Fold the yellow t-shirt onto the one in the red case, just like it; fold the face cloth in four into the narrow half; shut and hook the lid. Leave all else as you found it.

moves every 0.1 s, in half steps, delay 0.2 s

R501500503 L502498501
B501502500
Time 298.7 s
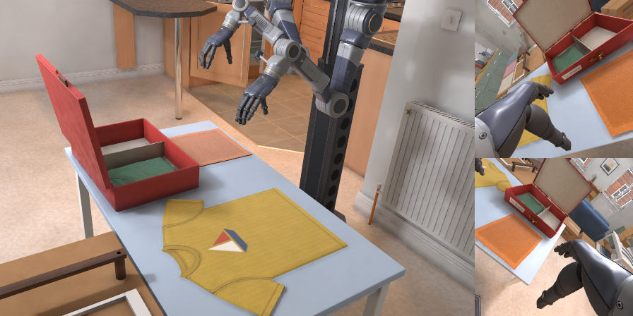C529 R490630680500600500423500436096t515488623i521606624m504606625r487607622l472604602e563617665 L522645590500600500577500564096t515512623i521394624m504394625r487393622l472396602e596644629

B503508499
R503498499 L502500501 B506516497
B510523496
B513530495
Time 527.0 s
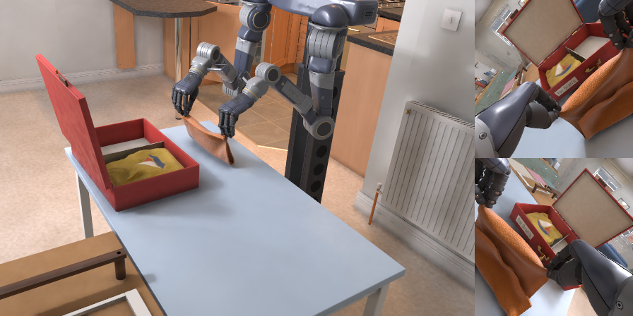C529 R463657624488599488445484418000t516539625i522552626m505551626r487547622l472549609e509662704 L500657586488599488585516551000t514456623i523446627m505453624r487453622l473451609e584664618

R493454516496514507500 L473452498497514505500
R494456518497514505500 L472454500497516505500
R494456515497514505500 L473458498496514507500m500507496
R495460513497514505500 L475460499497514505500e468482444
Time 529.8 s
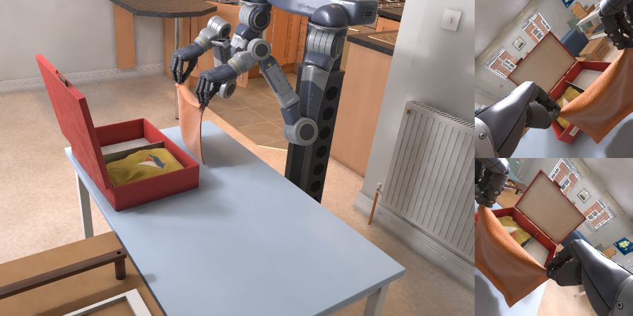C529 R458633632474596487427472438000t515540625i522552626m505551626r487547622l472549609e496657695 L482633584474596487593529523000t514455623i521446627m505452624r487453622l473451609e563655586

hold
hold
hold
hold
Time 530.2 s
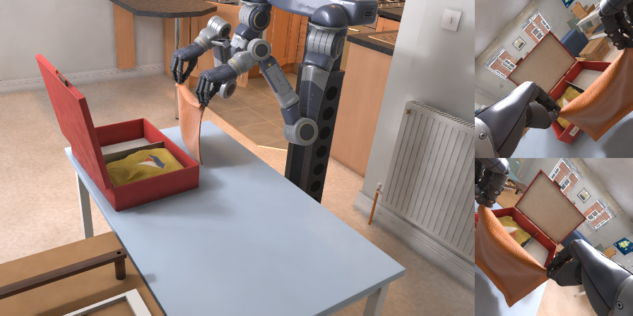C529 R458633632474596487427472438000t515540625i522552626m505551626r487547622l472549609e496657695 L482633584474596487593529523000t514455623i521446627m505452624r487453622l473451609e563655586

R492504498 L494504499
R485508494499500502500 L487510495
R487512495 L489510496
R492512498 L494510499
R502510501 L501510503
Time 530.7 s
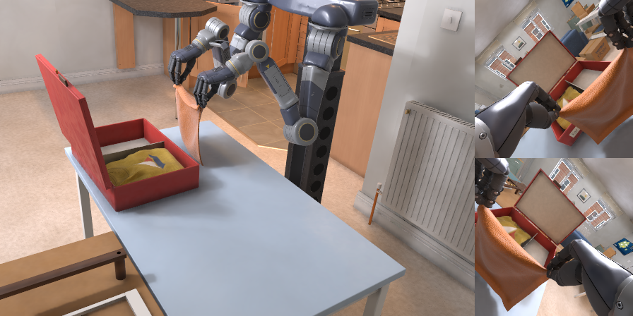C529 R456635631474596486427471438000t515540625i522552626m505551626r487547622l472549609e497658696 L480635583474596487593529523000t514455623i521446627m505452624r487453622l473451609e563655587

R507508504 L507508504
R512508507 L513508505
R517510510 L515510509
R519510511 L519510511
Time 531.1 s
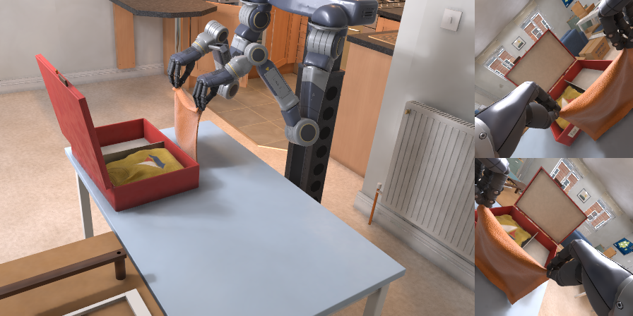C529 R457637632474596486427471438000t515540625i522552626m505551626r487547622l472549609e499659698 L482637584474596487593529523000t514455623i521446627m505452624r487453622l473451609e566657589

R521510512 L521510512
R522510511 L522510511
R522510511 L522510511499500497500
R520512510 L519512511
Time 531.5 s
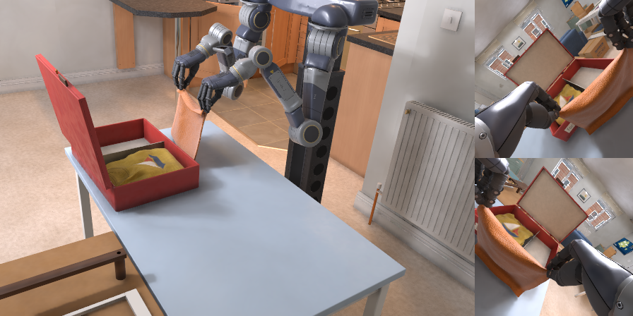C529 R461639633474595486427471438000t515540625i522552626m505551626r487547622l472549609e505661700 L485640586473596487593529523000t514455623i521446627m505452624r487453622l473451609e570659594

R517512510501500498500 L519512511502500497500
R519512511502498497500 L519512511
R519514511 L520512510502500497500
R519514511502500497500 L520512510
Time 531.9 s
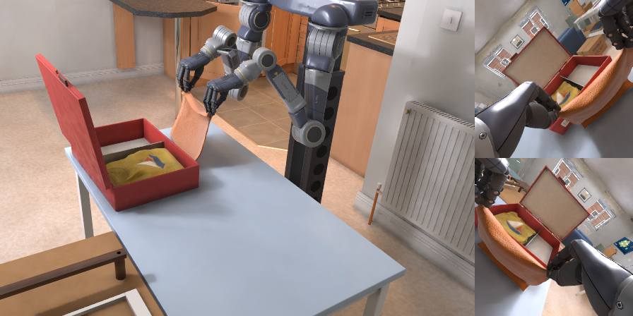C529 R465642636475596487427472437000t515540625i522552626m505551626r487547622l472549609e510662703 L489642588475596487593527524000t514455623i521446627m505452624r487453622l473451609e573661599

R519512511 L520512510501500498500
R522514511502500497500 L519516511502500497500
R522516511 L521516512
R519518511502500497500 L521516512500500496500
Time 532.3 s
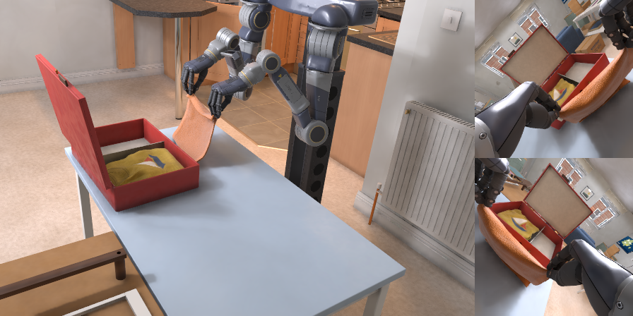C529 R469646638478597488426475437000t515540625i522552626m505551626r487547622l472549609e516663706 L494646591478597489594524524000t514456623i521446627m505452624r487453622l473451609e577663606

R521518512502500497500 L521518512500500496500
R522518511502500497500 L522520511502500497500
R522520511502500497500 L522520511502500497500
R522522511502500497500 L521522512502500497500
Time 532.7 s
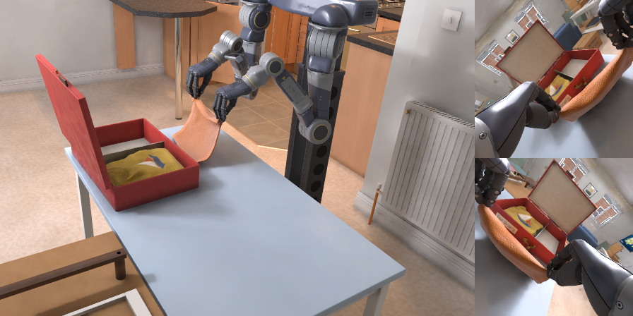C529 R473650640480597490426478437000t515540625i522552626m505551626r487547622l472549609e523664710 L498650593480598490595522524000t514456623i521446627m505452624r487453622l473451609e582664615

R521522512502500497500 L522522511502500497500
R521522512502500497500 L522522511502500497500
R521522512502502497500 L521522512502500497500
R520520510 L519520511500500496500
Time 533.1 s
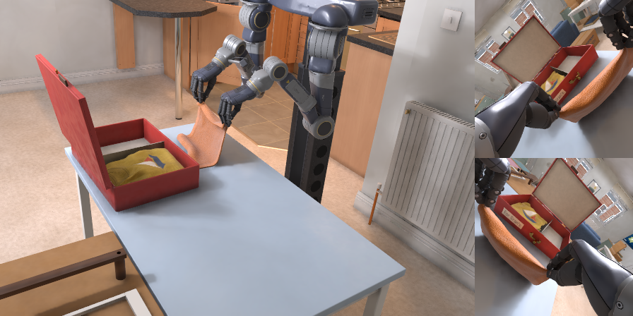C529 R478656643483598491425481436000t515540625i522552626m505551626r487547622l472549609e531663714 L503656595483598492595518525000t514456623i521446627m505452624r487453622l473451609e587663626

R520520510502500497500 L520518510500500496500
R517518510 L518518508502500497500
R515516509502500497500 L517518510502500497500
R515516509e534490513 L515516509
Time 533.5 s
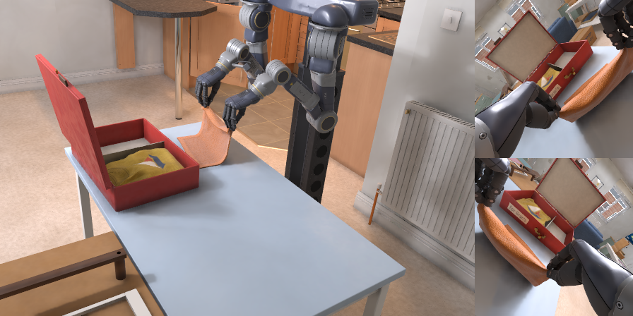C529 R482660645485599493425484436000t515540625i522552626m505551626r487547622l472549609e539662719 L507660597486599493596515525000t514456623i521446627m505452624r487453622l473451609e591661635

R515516509501500498500 L516514507501500498500e511486539
R516516507500500496500 L516514507502500497500e508486533
R515514506 L514514508502500497500e510488527
R512514507502500497500 L512514507502500497500
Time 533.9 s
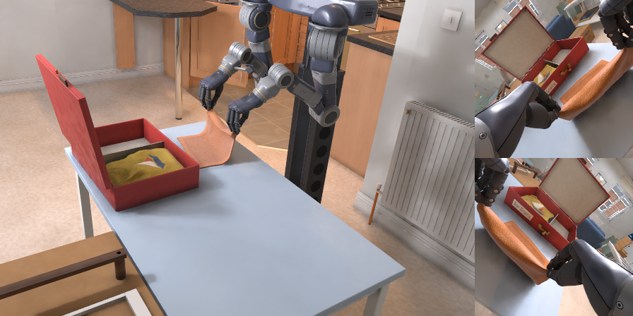C529 R485664646488599493424486436000t515540625i522552626m505551626r487547622l472549609e545659722 L510663599488599494596513525000t514456623i521446627m505452624r487453622l473451609e594658643

R512512507 L512512507
L509508505
R503502502 L503502502
hold
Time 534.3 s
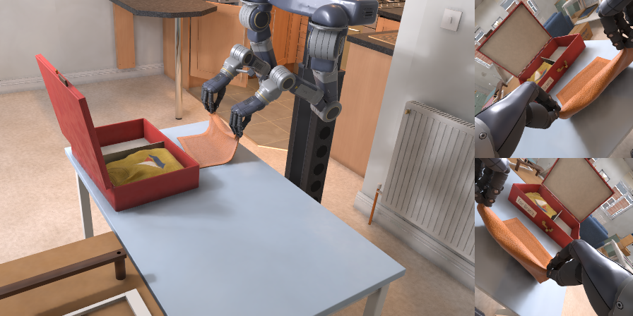C529 R487666647489599494424488436000t515540625i522552626m505551626r487547622l472549609e549658724 L512666600490599495596511525000t514456623i521446627m505452624r487453622l473451609e596655648

hold
hold
R498500499501502498500 L492500498501502498500
R494500499501504498500 L484502493501504498500
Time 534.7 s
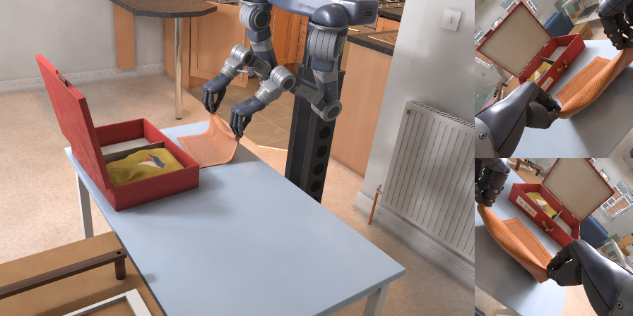C529 R487666647489599494424488436000t515540625i522552626m505551626r487547622l472549609e549657724 L512666600489599495596512525000t514456623i521446627m505452624r487453622l473451609e596656648

R489502496501506498500 L478504489501506498500
R487504495501506498500 L478504489501506498500
R487504495501506498500 L480506490501506498500
R486504496499506497500 L479504492
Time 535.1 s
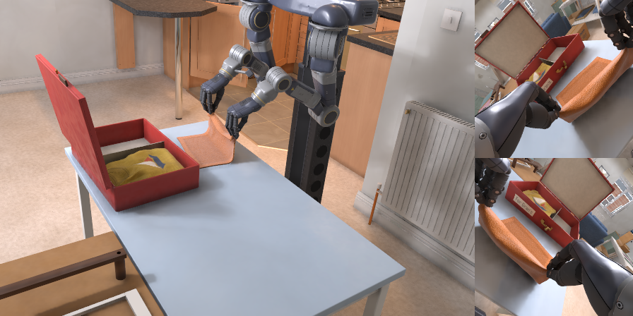C529 R485667646490599496421490439000t515540625i522552626m505551626r487547622l472549609e546659722 L507667598491600496597510521000t514456623i521446627m505453624r487453622l473451609e592660639

R484506495500502496500 L477504491501502498500
R482506492502500497500 L478506489500502496500
R477506491502500497500 L477508488
R474508489502500497500 L476508490502500497500
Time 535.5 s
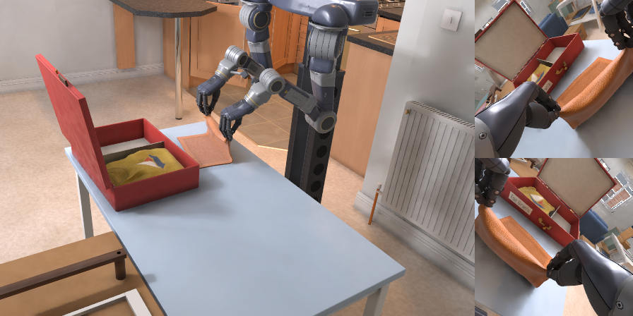C529 R481668645493600497420492441000t515540625i522552626m505551626r487547622l472549609e541661718 L502668595493600497598507519000t514456623i521446627m505453624r487453622l473451609e588662630

R476510490502500497500 L477508491502500497500
R477510491502500497500 L478510489502500497500
R479510492 L480510490
R481510493499500497500 L482510492501500498500
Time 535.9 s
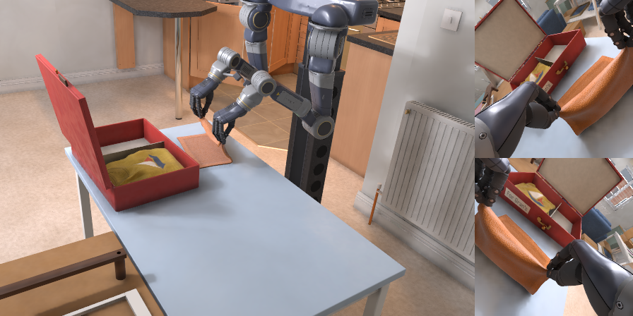C529 R475671642496600498420495440000t515540625i522552626m505551626r487547622l472549609e534663714 L497671593496600498598504520000t514456623i521446627m505453624r487453622l473451609e584664621

R484510493500500496500 L484510493501500498500
R484510493 L485512494501500498500
R485514494501500498500 L485514494502500497500
R484514495502500497500 L485512494
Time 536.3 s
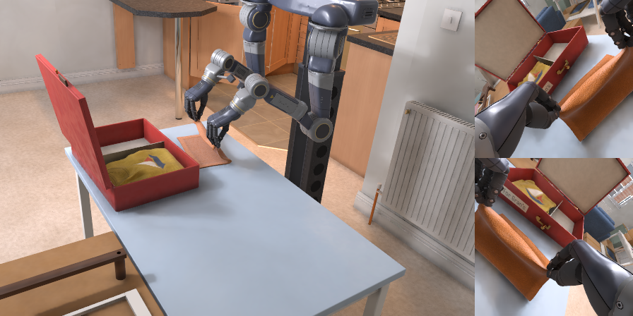C529 R471673641498600499420497440000t515540625i522552626m505551626r487547622l472549609e530663713 L493673591498600499598503520000t514456623i521446627m505453624r487453622l473451609e582664615

R484514495 L485514494499500497500
R487514495501500498500 L487516495499500497500
R488516493 L487514495501500498500
R487518495 L487516495
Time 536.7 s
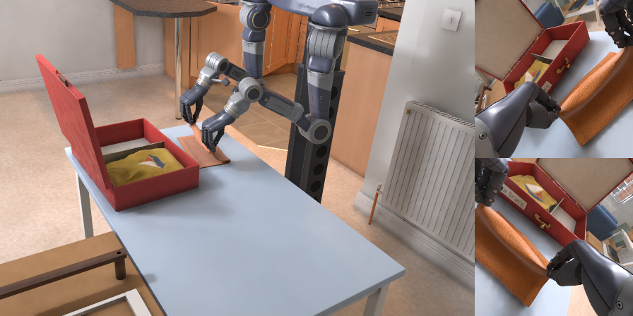C529 R468676639500600500420500440000t516540625i522552626m505551626r487547622l472549609e527664711 L490677590500600500598500520000t514456623i521446627m505453624r487453622l473451609e580663611

R489518496 L487518495
R489518496 L489518496
R489518496 L490520497
R492518498 L492518498
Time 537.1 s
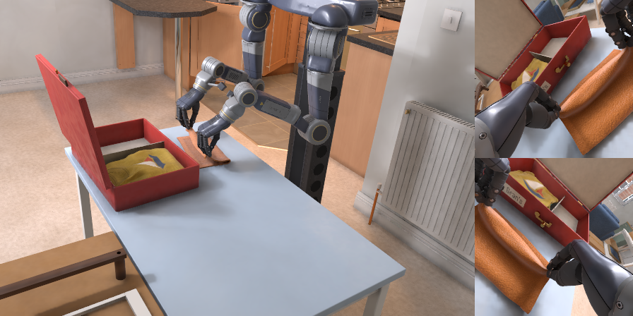C529 R465681638500600500420500440000t515540625i522552626m505551626r487547622l472549609e526664711 L487681588501600500598499520000t514456623i521446627m505453624r487453622l473451609e579663609

R494516499 L495516497
R496516500 L497516498
R497516498 L497514498
R497514498 L497514498
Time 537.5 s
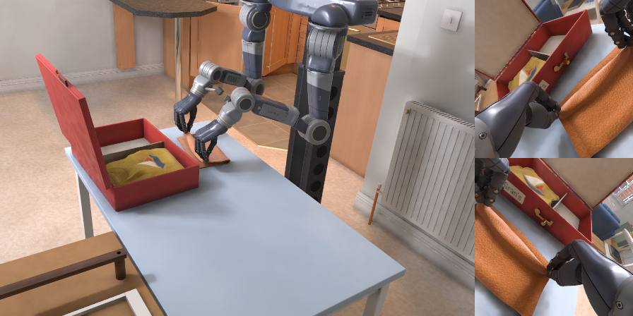C529 R463685637500600500420500440000t515540625i522552626m505551626r487547622l472549609e527664711 L485685588501600500598499520000t514456623i521446627m505453624r487453622l473451609e579663610

R498512499 L498514499
R500512500 L500512500
L500506500
hold
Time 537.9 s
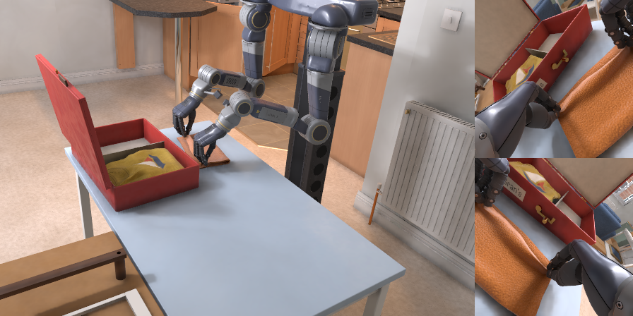C529 R462688637500600500420500440000t516540625i522552626m505551626r487547622l472549609e527664711 L484688587501600500598499520000t514455623i521446627m505453624r487453622l473451609e579663610

hold
R502494501t504537480m500488493 L502494501t505470484m500506497r500499500
R502486501t502524488i498490495m499497496r499507501l498506501 L502488501t503483492i499513494m500498499r499492501l498493501
R502482501t500498498i499510500m498513499r499520502l498516502 L502484501t502507500i500494499m499483502r498480502l497484502
R502482501t499479499i499522500m498527501r500527501l500527500 L502482501t501525502i499484499m500473502r500474500l500472500
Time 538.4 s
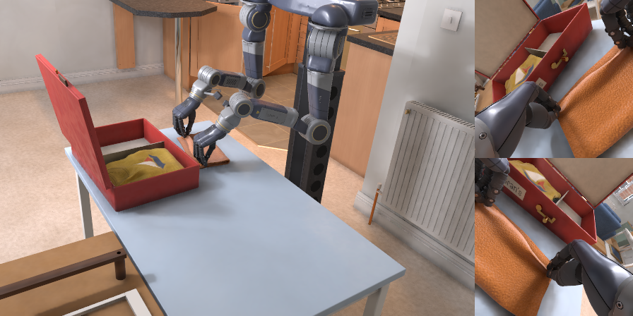C529 R462687637500600500420500440000t516540625i522552626m507551626r487547622l472549609e527664711 L484687587501600500598499520000t514455623i521446627m504452624r487453622l473451609e579663610

R502482501t500474500i500520499m499523500r501518499 L502480501t501532502i499480499m500476502r501482499l501478499
R500480500t500477501i500517499m500515499r502507498 L502478501i499480499m500485500r502492498
R500478500500492500500t500491500i500507499m500504498r501506499l501506499 L505476496t500510500i500490500r501494499l501495499
R502476501500484500500m500501500 L511474490t500501500i500497500
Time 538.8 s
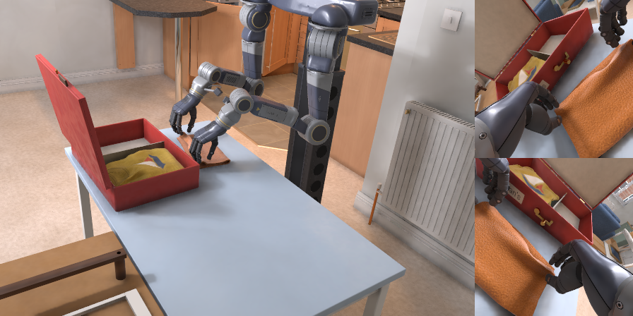C529 R462683637500600500420500440038t515521624i521572626m504575626r487572622l472575610e525664710 L484684587501600500598499520037t515479625i521429626m504426626r487428622l472424610e578663608

R501474503500480500500t500501500 L516470481r500496500
R501474503500480500500 L523468474
R502480501500480500500m500499500 L526470471e501498482
R502486501500480500500 L526472471
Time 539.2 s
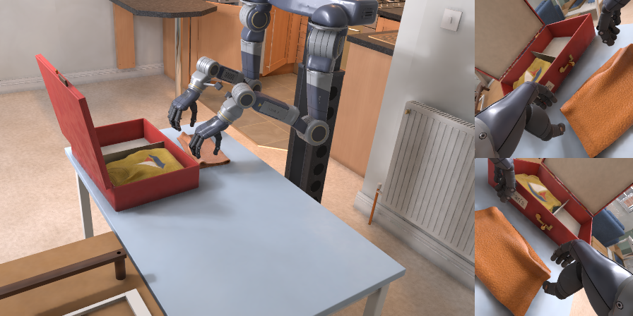C529 R462677637500600500429500430046t515517624i521577625m504578625r488577622l472579609e522664709 L487677583500600500598500520046t515484625i521423626m504423625r488423621l473421609e577663606

R502492501500478500500 L524474475499500502500
R503496499500474500500 L525478478500502504500
R504498498500470500500 L527480481
R507500497500470500500 L529480482498500503500
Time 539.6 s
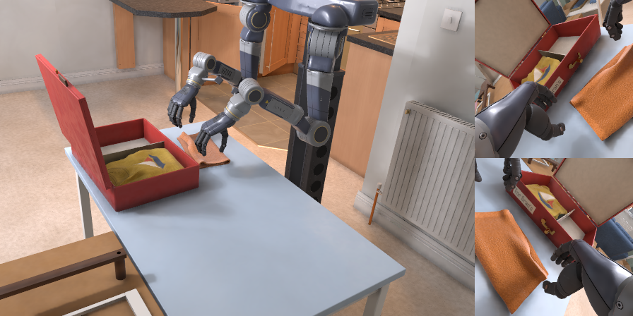C529 R462676637500600500442500418045t515517624i521577625m504577625r488577622l472579609e520664708 L493671577499600500598501519046t515484625i521423626m504423625r488423621l473421609e578663605

R509500493498472499500 L531480483498500503500
R510500492498472499500 L534480485500502504500
R512500491500472500500 L538480487
R513500489500472500500 L539482489501500503500
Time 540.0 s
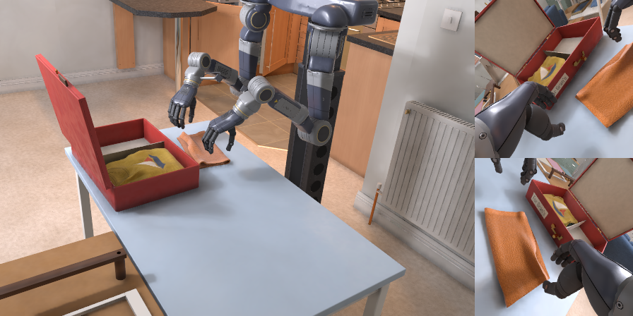C529 R464676635500600500462500407045t515517624i521577625m504577625r488577622l472579609e517664708 L499667573496600499598504518046t515484625i521423626m504423625r488423621l473421609e580663607

R514500488500470500500 L540482491500500504500
R514500488500472500500 L544482493498502503500
R518500485500472500500 L545484494498502503500
R521500484500472500500 L548484494500500504500
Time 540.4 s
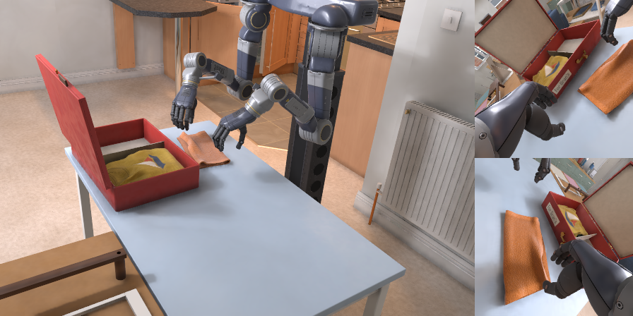C529 R466676632500600500481500402045t515517624i521577625m504577625r488577622l472579609e513663707 L507663571493600499598507518046t515484625i521423626m504423625r488423621l473421609e581664611

R522500483500472500500 L549486496501500503500
R521500480500470500500 L550486497499502502500
R521500480500470500500 L552486498498502503500
R524502479500472500500 L554488499500502504500
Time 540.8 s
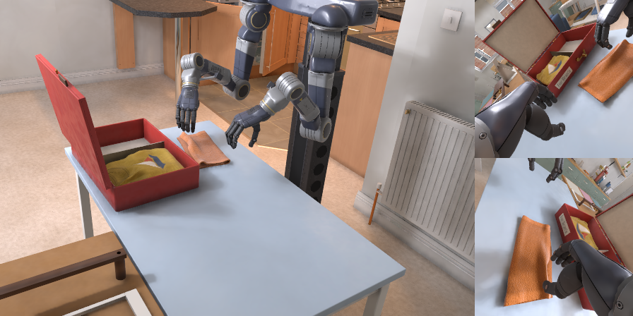C529 R470676628500600500503500400045t515517624i521577625m504577625r488577622l472579609e508662705 L517660570490599498598510517046t515484625i521423626m504423625r488423621l473421609e582664617

R527502479498472499500 L557490501500502504500
R525502478498472499500 L559492502
R526502476500472500500e470490492 L561492504501500503500
R526502476500474500500 L556494503501500503500
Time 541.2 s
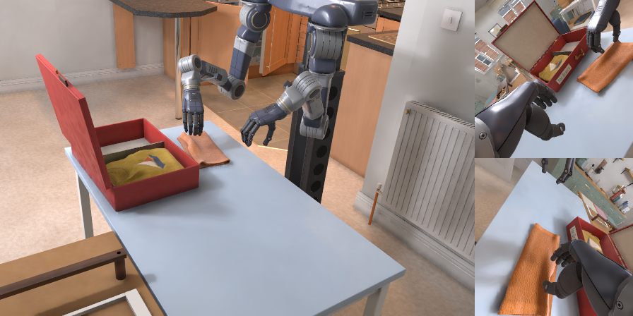C529 R476677623500600500528500404045t515517624i521577625m504577625r488577622l472579609e503661703 L531657569486599497598514516046t515484625i521423626m504423625r488423621l473421609e581664622

R515502486500484500500 L535496504
hold
L502500501500502500500
R501498503
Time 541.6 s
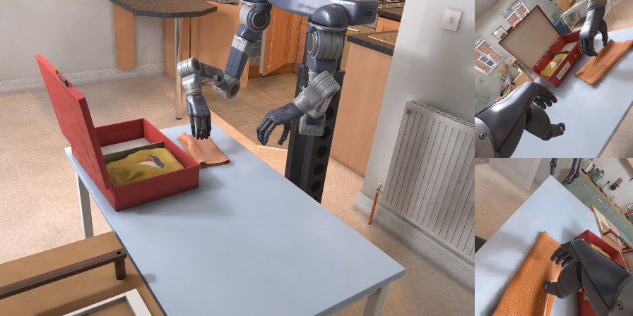C529 R480677619500600500540500408045t515517624i521577625m504577625r488577622l472579609e499659701 L539657570485599497598515516046t515484625i521423626m504423625r488423621l473421609e580664625

hold
R502502501
R503514499
R504526498
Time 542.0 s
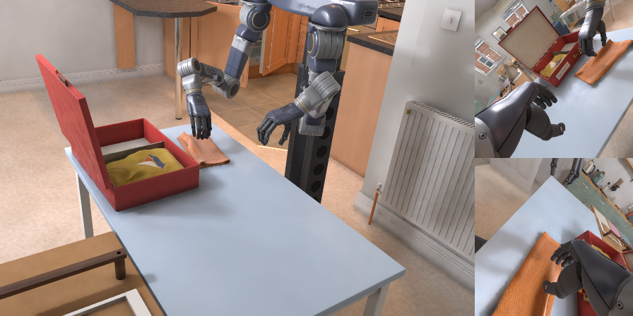C529 R480677619500600500540500408045t515517624i521577625m504577625r488577622l472579609e500660701 L539657570485599498598515515046t515484625i521423626m504423625r488423621l473421609e580664624

R504532498
R502532497
R501528498
R503522499
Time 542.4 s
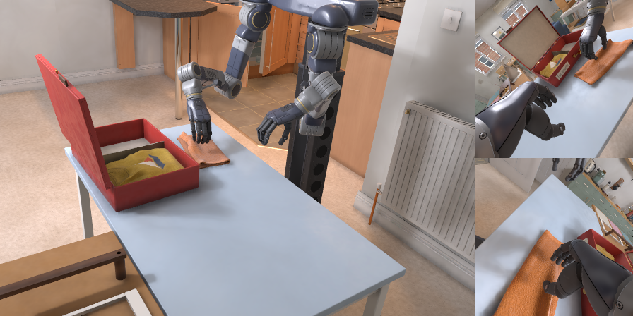C529 R480684618500600500540500408045t515517624i521577625m504577625r488577622l472579609e502660702 L539657570485599498598515515046t515484625i521423626m504423625r488423621l473421609e580664624

R503516499
R502508501
R502502501498498499500
hold
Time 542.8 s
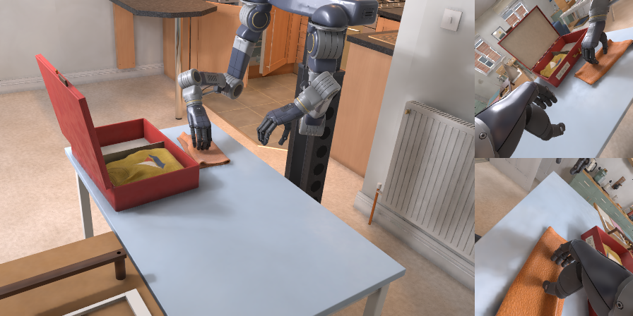C529 R480688618500600500540500408045t515517624i521577625m504577625r488577622l472579609e503661703 L539657570485599498598515515046t515484625i521423626m504423625r488423621l473421609e580664624

hold
hold
R501500503
R501504503
R502506501
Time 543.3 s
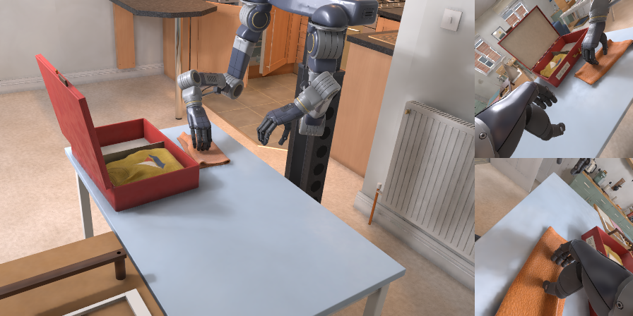C529 R480688618501600500541499409045t515517624i521577625m504577625r488577622l472579609e503661703 L539657570485599498598515515046t515484625i521423626m504423625r488423621l473421609e580664624

R502506501
R502506501
R501506503
hold
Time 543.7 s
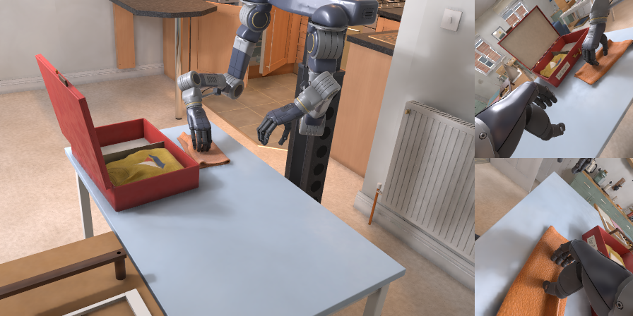C529 R480690618501600500541499409045t515517624i521577625m504577625r488577622l472579609e504661703 L539657570485599498598515515046t515484625i521423626m504423625r488423621l473421609e580664624

Ri500500501
R500504500
hold
Rm500501500
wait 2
